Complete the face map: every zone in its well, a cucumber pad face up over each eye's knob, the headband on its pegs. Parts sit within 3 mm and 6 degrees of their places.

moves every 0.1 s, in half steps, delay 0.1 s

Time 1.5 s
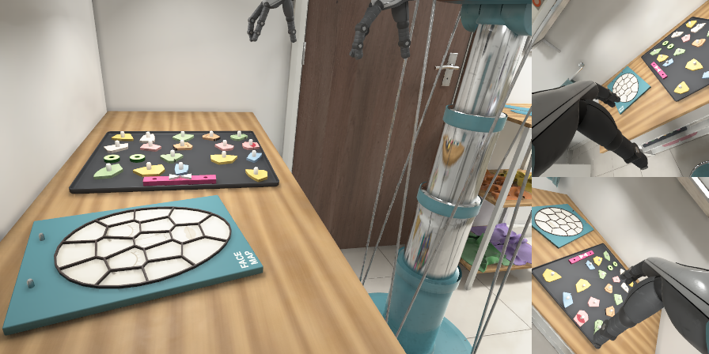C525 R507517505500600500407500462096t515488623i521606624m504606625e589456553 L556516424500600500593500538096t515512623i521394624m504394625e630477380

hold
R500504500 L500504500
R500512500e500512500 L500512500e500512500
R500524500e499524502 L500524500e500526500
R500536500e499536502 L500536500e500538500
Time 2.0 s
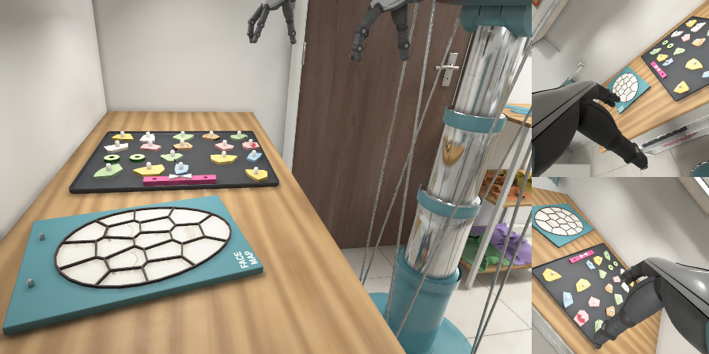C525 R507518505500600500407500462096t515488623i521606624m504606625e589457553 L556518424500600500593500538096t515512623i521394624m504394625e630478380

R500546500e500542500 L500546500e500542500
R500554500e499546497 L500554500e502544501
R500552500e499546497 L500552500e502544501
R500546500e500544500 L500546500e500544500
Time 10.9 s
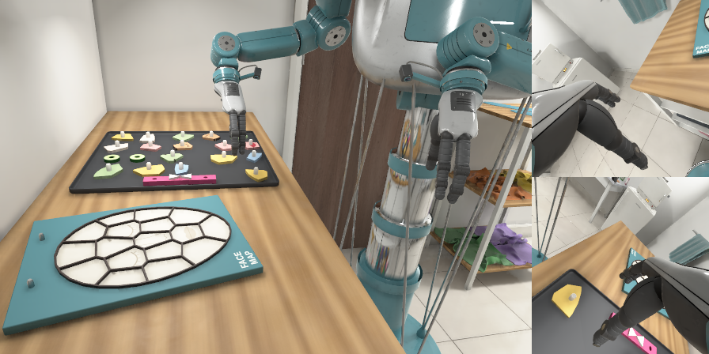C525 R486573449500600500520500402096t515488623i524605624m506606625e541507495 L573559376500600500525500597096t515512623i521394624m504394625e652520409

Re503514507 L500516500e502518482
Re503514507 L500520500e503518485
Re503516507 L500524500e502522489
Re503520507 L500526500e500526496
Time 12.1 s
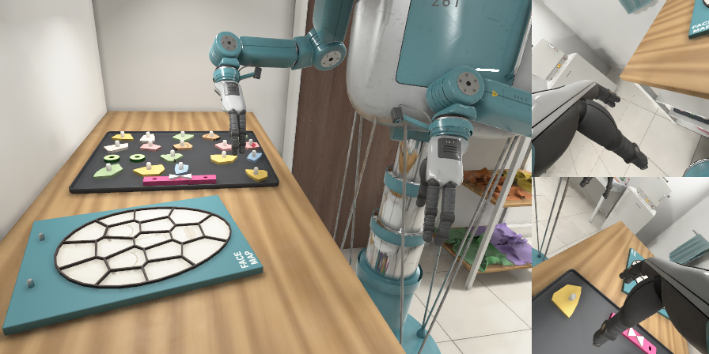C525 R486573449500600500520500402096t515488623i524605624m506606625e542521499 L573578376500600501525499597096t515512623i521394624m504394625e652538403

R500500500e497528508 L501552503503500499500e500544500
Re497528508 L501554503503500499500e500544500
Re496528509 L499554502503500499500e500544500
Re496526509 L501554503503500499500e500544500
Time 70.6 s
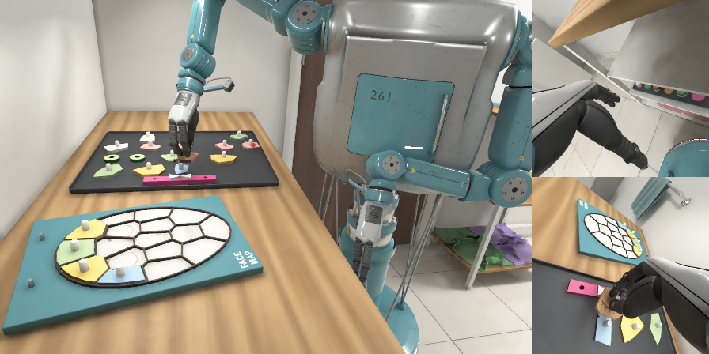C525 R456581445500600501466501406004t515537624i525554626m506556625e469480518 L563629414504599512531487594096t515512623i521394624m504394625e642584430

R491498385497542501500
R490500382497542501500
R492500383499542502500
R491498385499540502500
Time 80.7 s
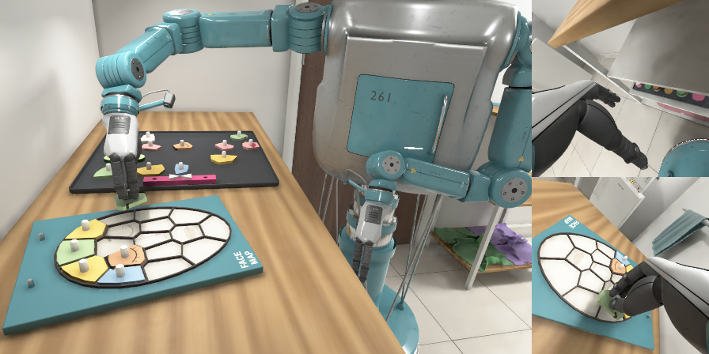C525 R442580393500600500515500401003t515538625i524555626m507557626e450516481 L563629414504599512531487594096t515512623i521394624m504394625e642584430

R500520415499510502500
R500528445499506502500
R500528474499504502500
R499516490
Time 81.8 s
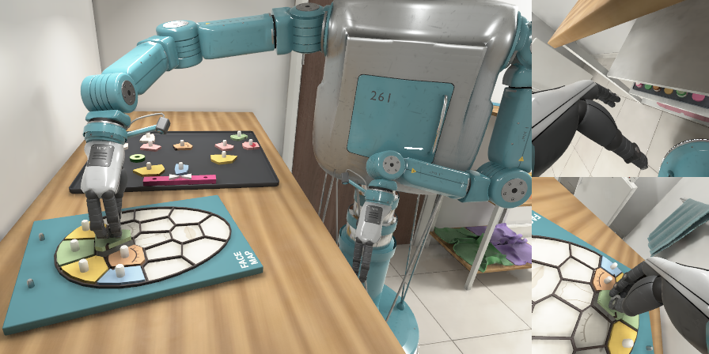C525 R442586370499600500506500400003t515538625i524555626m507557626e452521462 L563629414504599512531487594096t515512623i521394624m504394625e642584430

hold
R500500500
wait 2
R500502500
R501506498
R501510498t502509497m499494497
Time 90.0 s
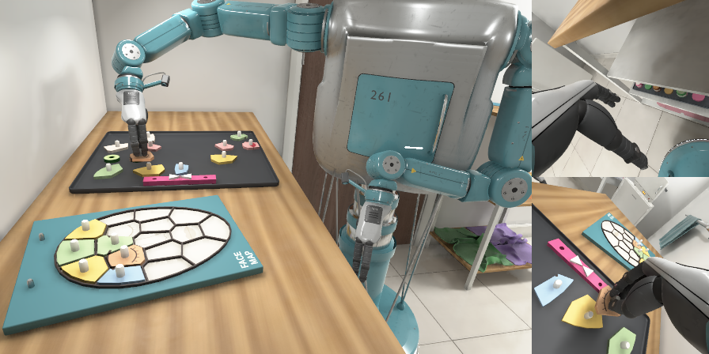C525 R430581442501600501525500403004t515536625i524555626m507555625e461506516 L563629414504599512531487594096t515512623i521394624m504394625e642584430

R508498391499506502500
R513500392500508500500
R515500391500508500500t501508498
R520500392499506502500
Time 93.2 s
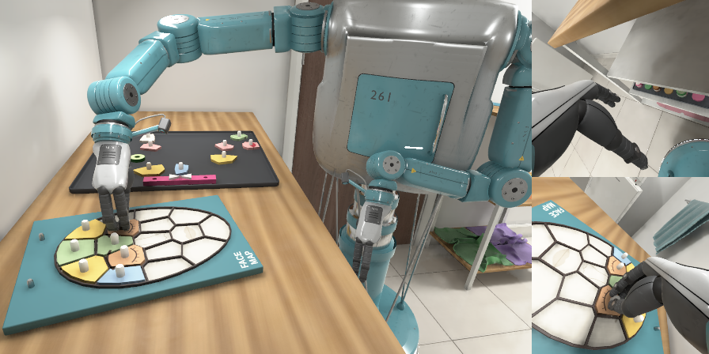C525 R441590381500600500511500401004t516536625i524555626m507555625e451519470 L563629414504599512531487594096t515512623i521394624m504394625e642584430

Rt500504499i500498499m500498499
R500498500t499500500i500500499m500499500
Rt500499500i500501500m500501500
Rt500498500i500502500m500502500
Rt500498499i500502500m500503499
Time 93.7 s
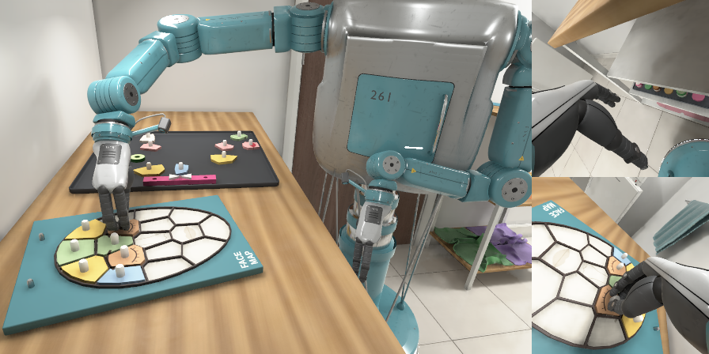C525 R441589381500600500511500401007t516535625i524556626m507556626e451519470 L563629414504599512531487594096t515512623i521394624m504394625e642584430

R500494500t500497500i499503500m500503500
R500476500t500495500i499507500m500506500
R501460506t500497500
R504458534500506500500i500504500
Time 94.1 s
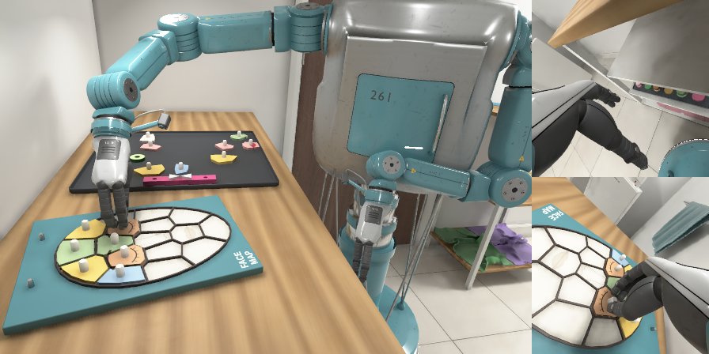C525 R441587381500600500511500401013t516532625i524560626m507560625e451518471 L563629414504599512531487594096t515512623i521394624m504394625e642584430

R510464566500514500500
R513478591500518500500
R513492601500520500500
R514500604501520498500
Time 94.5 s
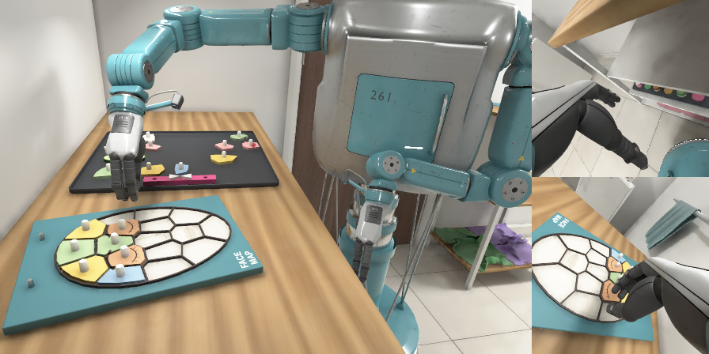C525 R443580395499600500501500400018t516530625i524564626m507563625e451513485 L563629414504599512531487594096t515512623i521394624m504394625e642584430

R515500602501520498500t499500500e524476599
R514500604501520498500e533482597
R514500604500520500500e543482596
R515500602498520499500e549476591
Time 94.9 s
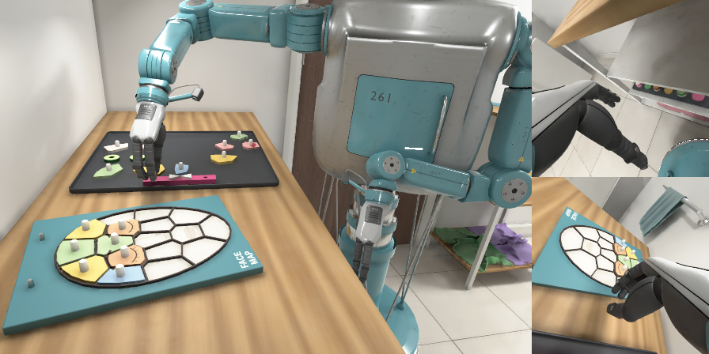C525 R446580417500600500486500401018t515530625i524564626m507563625e456508506 L563629414504599512531487594096t515512623i521394624m504394625e642584430

R514504604501522498500
R513500601501522498500
R513502601501520498500
R512504596500518500500e566478564
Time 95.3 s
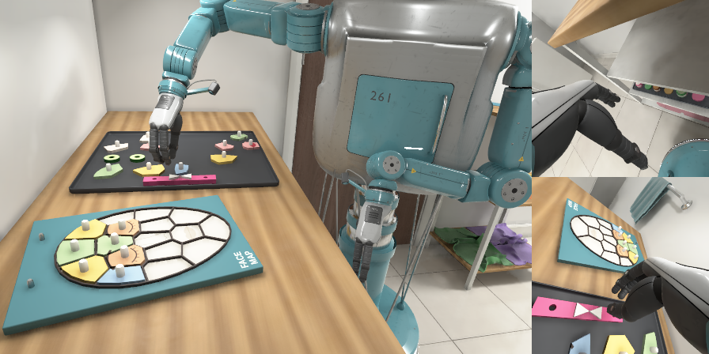C525 R449580439500600500471500404018t515530625i524564626m507563625e467503524 L563629414504599512531487594096t515512623i521394624m504394625e642584430

R511508583502516501500e561482556
R509514560500512500500e544492535
R506518539501508498500e524498518
R503512518
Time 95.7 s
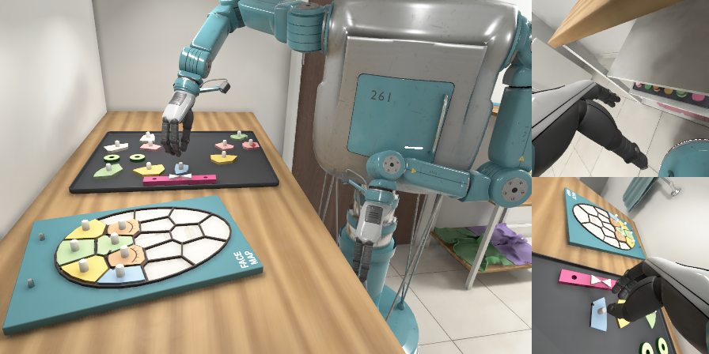C525 R451582454500600499461499408018t515530625i524564626m507563625e480499536 L563629414504599512531487594096t515512623i521394624m504394625e642584430

hold
R500502500
hold
hold
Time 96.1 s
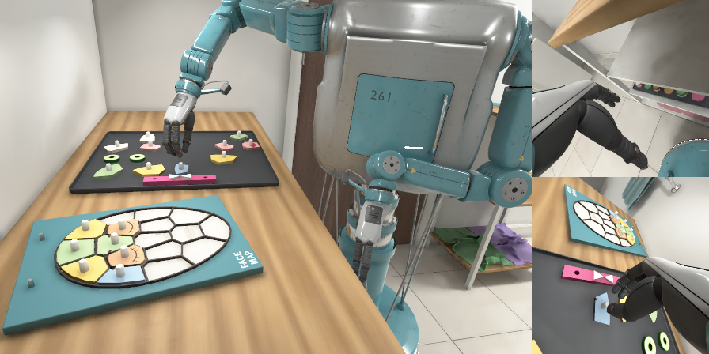C525 R451583456500600500460500408018t515530625i524564626m507563625e481499537 L563629414504599512531487594096t515512623i521394624m504394625e642584430

hold
R500514500
R497530501
R497538501
R500536500t500504500i500496500m500497500
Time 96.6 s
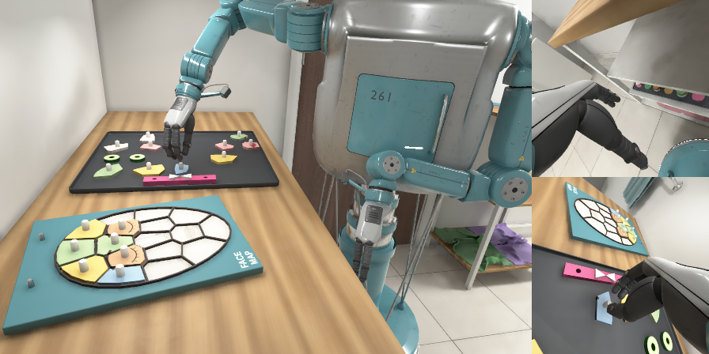C525 R451586456500600500460500408018t515530625i524564626m507563625e480501536 L563629414504599512531487594096t515512623i521394624m504394625e642584430

R500528500t500506500i500494500m500495500
R500518500t500506500i500494500m500495500
R500510500t500506500i500493500m500494500
Rt500505500i500493500m500494500
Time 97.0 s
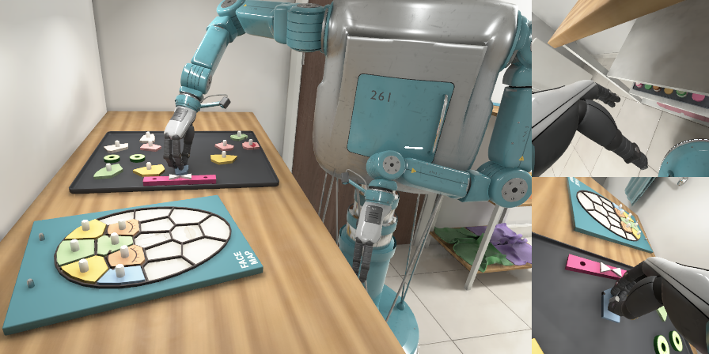C525 R451592456500600500460500408009t515535625i524559626m507559626e479505536 L563629414504599512531487594096t515512623i521394624m504394625e642584430

Rt500500499i500493499m500499499
Rt501505498i499498498m499498498
Rt501509497i499498498m499497498
Rt501508498i499500499
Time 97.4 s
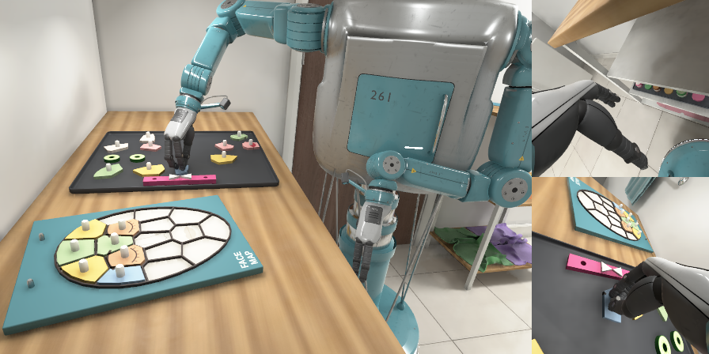C525 R451593455500600500460500408005t515535625i524554626m507557625e479505535 L563629414504599512531487594096t515512623i521394624m504394625e642584430

Rt501506498m500498499
R500490500i499498499
R498474499m500497499
R496456483500508500500
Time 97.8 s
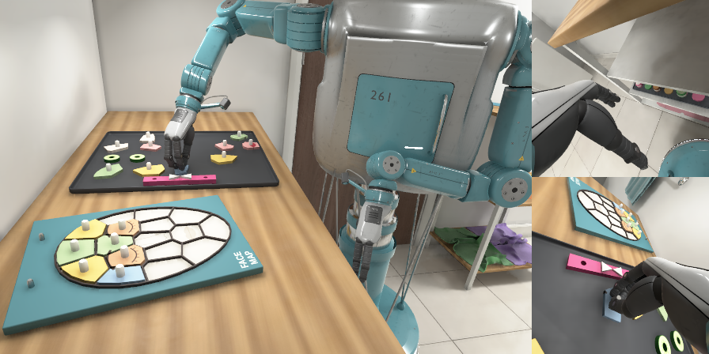C525 R451592456500600500460500408004t515537624i524556626m506557625e479505536 L563629414504599512531487594096t515512623i521394624m504394625e642584430

R490444460500520500500t500505499i500497499
R485452431500534500500e476554482
R479470408500546500500e442568446
R474486393500552500500t500506498e415556410
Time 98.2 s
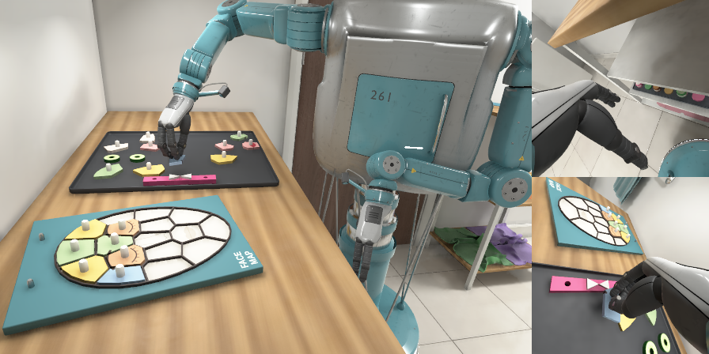C525 R450583450500600500452500412004t515537624i524555625m506557625e477508535 L563629414504599512531487594096t515512623i521394624m504394625e642584430

R473494387500556500500i499497499m500496498
R473496387499558502500t500507498
R472498389501558503500
R473500390500556500500
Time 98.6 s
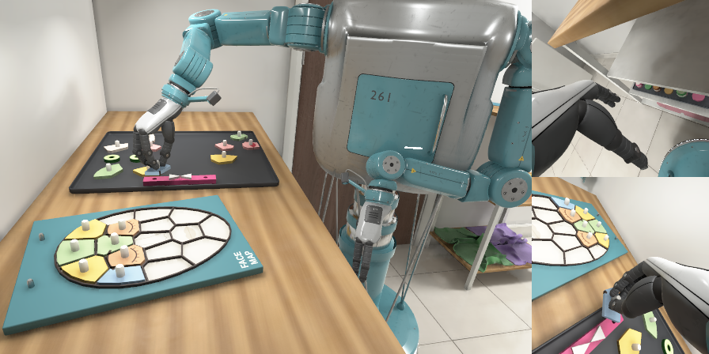C525 R444580425500600500420500441004t515537624i524555625m506557625e459514511 L563629414504599512531487594096t515512623i521394624m504394625e642584430

R474500388500556500500
R478504391499554502500
R478512398499550502500e501484346
R483522420500538500500e512492377
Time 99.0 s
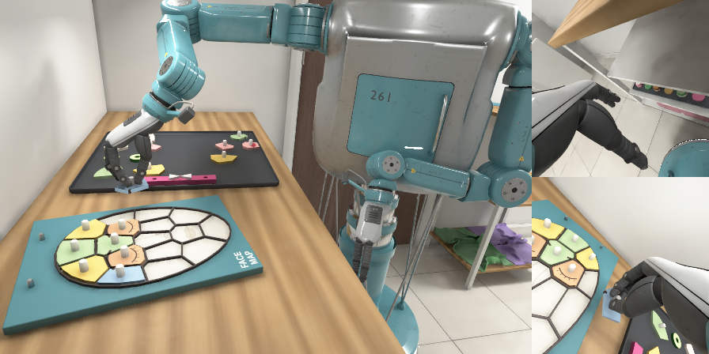C525 R438581402500600500403500477004t515537624i524555625m506557625e450509477 L563629414504599512531487594096t515512623i521394624m504394625e642584430

R490528449500524500500
R496524476499512502500
R498514492
hold
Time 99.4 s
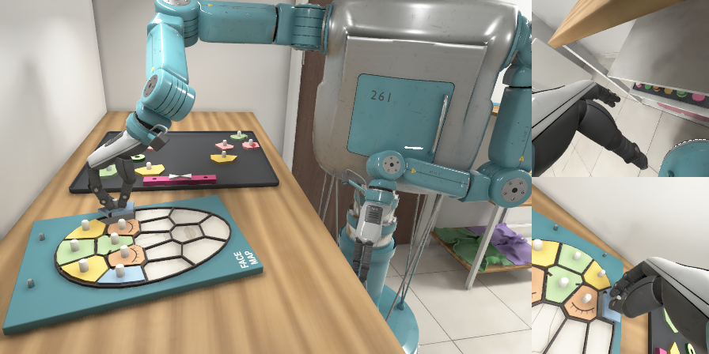C525 R435585391500600501400500497004t515537624i524555625m507557625e452509458 L563629414504599512531487594096t515512623i521394624m504394625e642584430

hold
hold
hold
R500504500500498500500
R499508502500494500500
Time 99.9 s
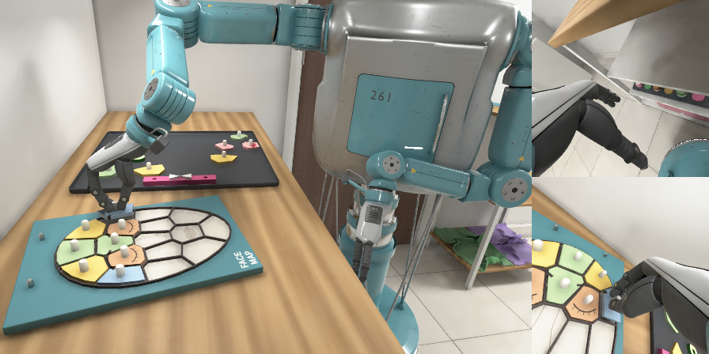C525 R435586390500600500400500497004t515537624i524555625m507557625e452509457 L563629414504599512531487594096t515512623i521394624m504394625e642584430

R499512502500494500500
R499512502498496499500
R500512500
R500510500
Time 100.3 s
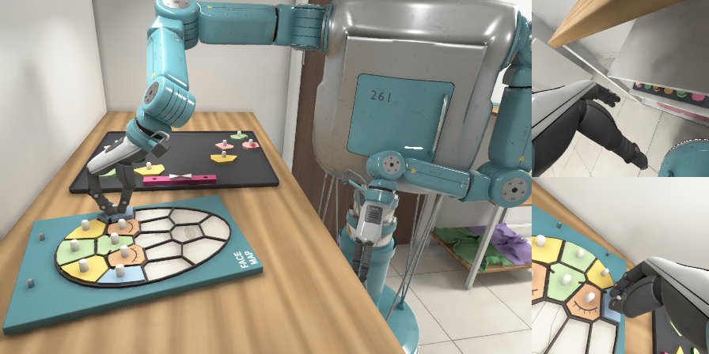C525 R435588390500600500400500494004t515537624i524555625m507557625e452510458 L563629414504599512531487594096t515512623i521394624m504394625e642584430

R500506500
R500502500
hold
hold
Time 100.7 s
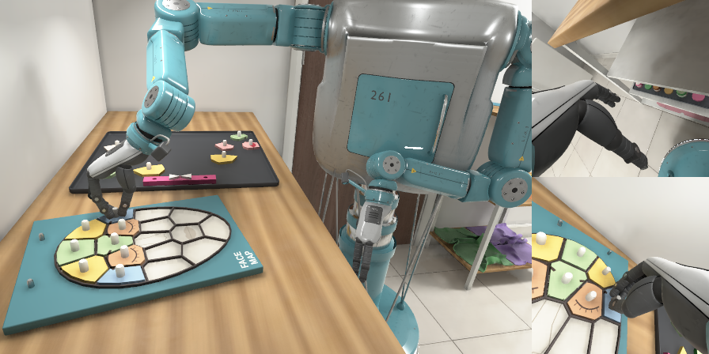C525 R435590390500600500400500494004t515537624i524555625m506557625e452510458 L563629414504599512531487594096t515512623i521394624m504394625e642584430

Rt500503499i500499499m500498499
R500498500t500499500i500499500m500499500
Ri500501500m500501500
R500498500t500499500i500502500m500502500
Rt500498500i500503500m500503500
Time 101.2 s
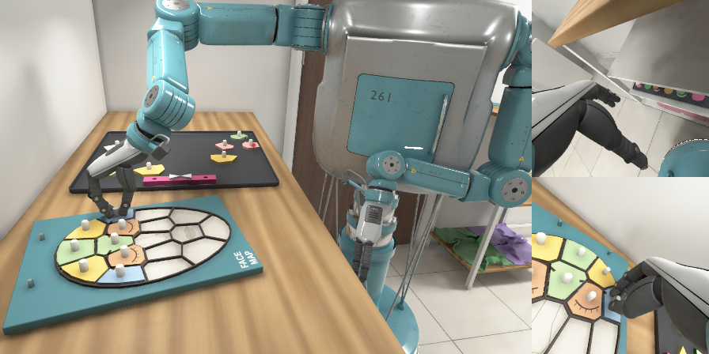C525 R435590390500600500400500494006t515536625i524556625m507558625e452510458 L563629414504599512531487594096t515512623i521394624m504394625e642584430

R500494500t500497500i500503500m500503500
R500476500t500495500i500506500m500505500
R497456505500498500500m500503500
R480456535502488501500
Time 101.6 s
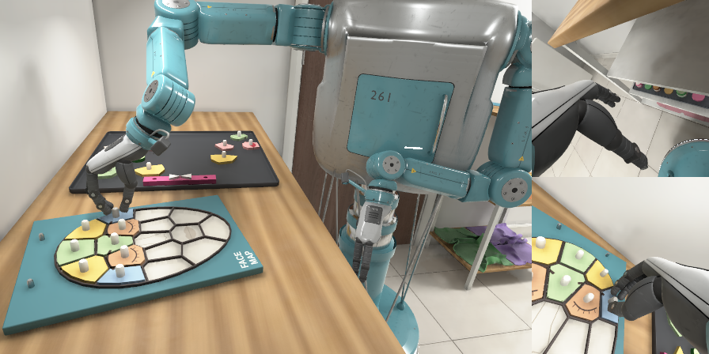C525 R435586390500600499400500494015t515532625i524561625m507562625e452510459 L563629414504599512531487594096t515512623i521394624m504394625e642584430

R461466568500478500500
R449482591500472500500
R449494598500470500500
R452500600500468500500
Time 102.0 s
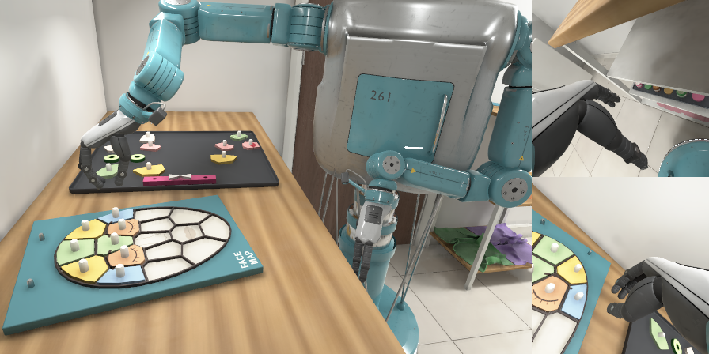C525 R427580405500600500402500478018t515530625i524563625m507563625e450509477 L563629414504599512531487594096t515512623i521394624m504394625e642584430

R454500601501468498500
R456500605500468500500e539524620
R461500605500468500500e548530614
R467500607500468500500
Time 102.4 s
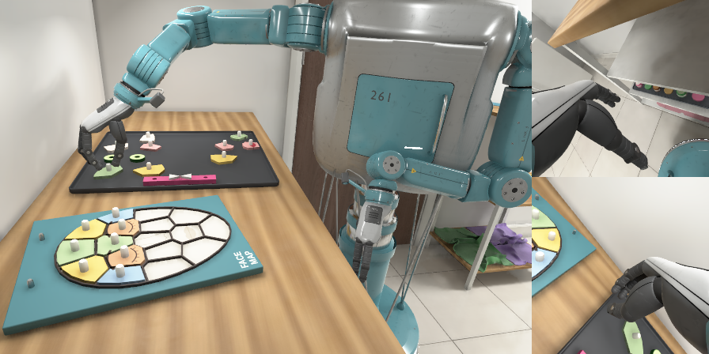C525 R418580426500600500410500456018t515530625i524563625m507563625e455513504 L563629414504599512531487594096t515512623i521394624m504394625e642584430

R468500608502468501500
R472502610502468501500
R476502611502468501500e554496568
R481500611500468500500e550500556
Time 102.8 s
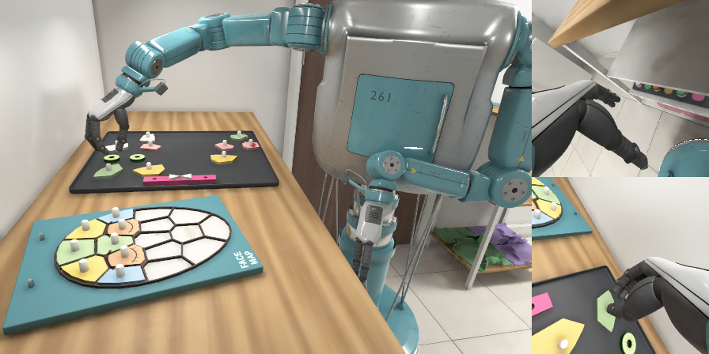C525 R412580446500600500421500439018t515530625i524563625m507563625e466516523 L563629414504599512531487594096t515512623i521394624m504394625e642584430

R485500612500466500500e546506546
R490500612502466501500e547510542
R493500610502466501500e543524533
R498500610500466500500e539530525
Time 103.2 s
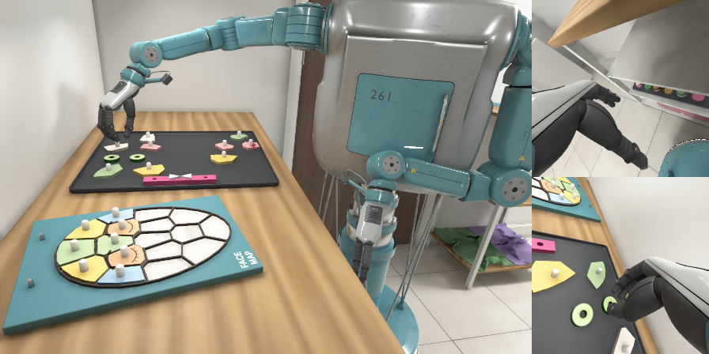C525 R409580472500600500439500421018t515530625i524563625m507563625e477517534 L563629414504599512531487594096t515512623i521394624m504394625e642584430

R502502611501466498500e528530516
R505500610501468498500e523524512
R510502611502468501500
R512504603502470501500
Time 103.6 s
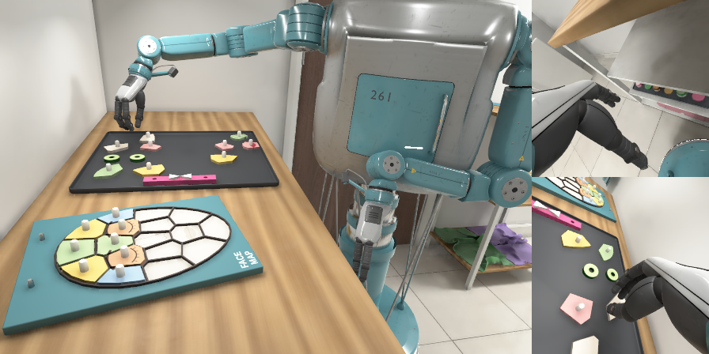C525 R410580495500600499459500409018t515530625i524563625m507563625e484523538 L563629414504599512531487594096t515512623i521394624m504394625e642584430

R513508591502474501500
R509514568503480499500
R508518543503486499500
R504512519
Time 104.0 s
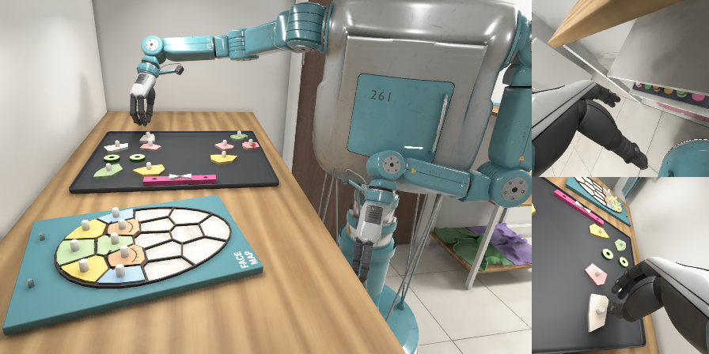C525 R412582512500600500475500403018t515530625i524563625m507563625e485525538 L563629414504599512531487594096t515512623i521394624m504394625e642584430

R500504507500498500500
hold
hold
hold
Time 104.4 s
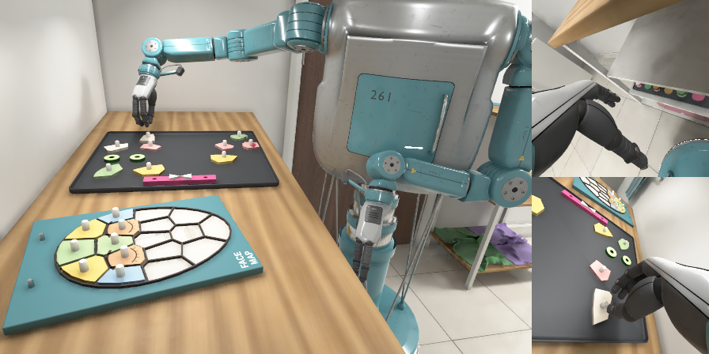C525 R412583514500600500477500403018t515530625i524563625m507563625e484526537 L563629414504599512531487594096t515512623i521394624m504394625e642584430

R501516498
R501532498
R502540501
R500536500t500504500i499498500m500497500
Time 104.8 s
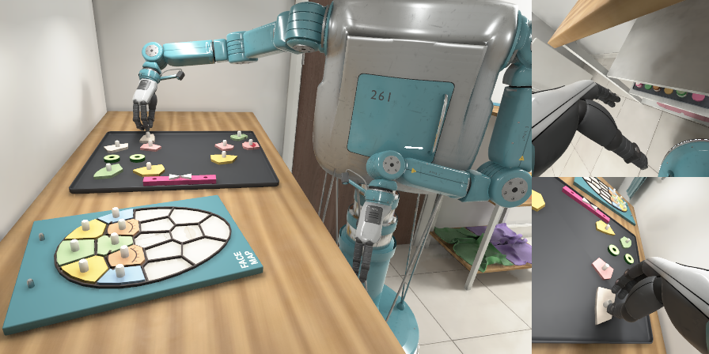C525 R413586514500600500477500403018t515530625i524563625m507563625e484527537 L563629414504599512531487594096t515512623i521394624m504394625e642584430

R500528500t500506500i499495500m500495500
R500520500t500506500m500495500
Rt500506500i500495500m500494500
R500504500t500505500i500495500m500494500
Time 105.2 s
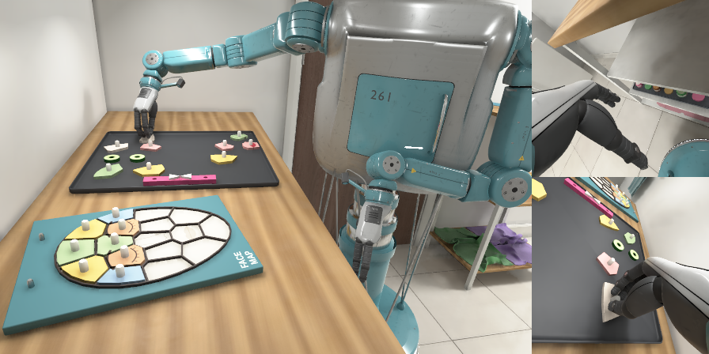C525 R413593514500600500477500403008t515535625i523559625m507558626e483530535 L563629414504599512531487594096t515512623i521394624m504394625e642584430

Rt500501500i500495500m500499500
Ri500494500
Rt500507498i500499499m500497498
Rt501510497i499498499m499494498
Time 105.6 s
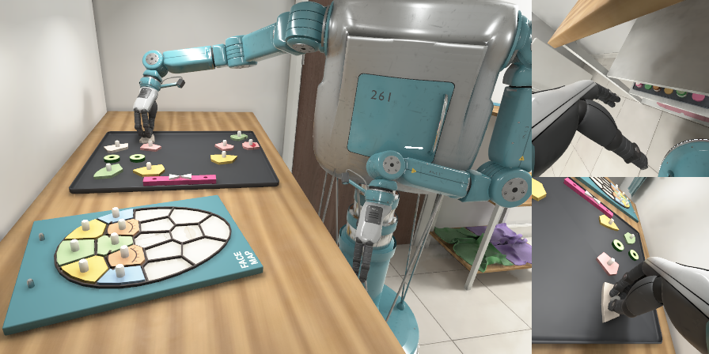C525 R413592514500600500477500403005t515535625i524555626m507557626e483530535 L563629414504599512531487594096t515512623i521394624m504394625e642584430

Ri499499498
R500494500i499497498
R500478500i499497499
R501458487500504500500
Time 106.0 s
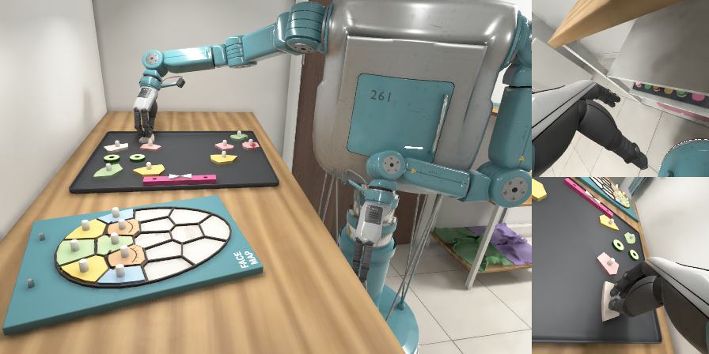C525 R413592514500600500477500403004t515537625i524556625m506556626e483530535 L563629414504599512531487594096t515512623i521394624m504394625e642584430

R503444462500508500500
R505448434500514500500
R506466409500520500500
R509484397500522500500
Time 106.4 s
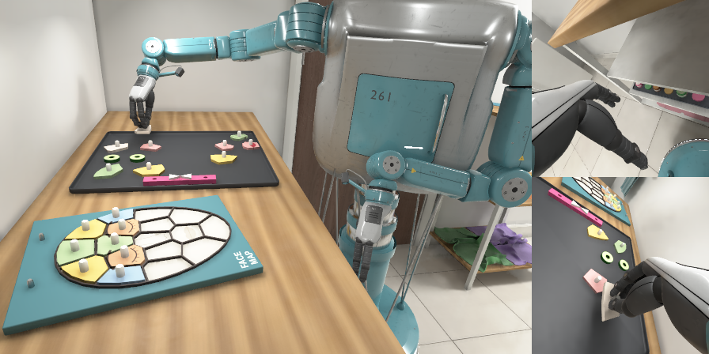C525 R413582504500600500470500405004t515537625i524556626m506556626e486526539 L563629414504599512531487594096t515512623i521394624m504394625e642584430

R514494390498524499500
R517498389498524499500
R517498389497524501500
R518500390497526501500
